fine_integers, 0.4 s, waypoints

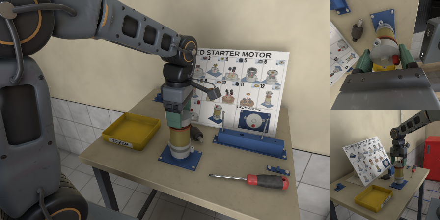R 401 -147 159, 0 0 -100, -100 8 0, 65. Base. Camera -63 -289 471, 80 32 -51, 34 -94 -6
40113,-14714,15938,21291,-23074,-68,6536,0,0,0

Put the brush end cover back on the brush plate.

40090,-14706,15388,21293,-23077,-52,5561,-2,1,-2
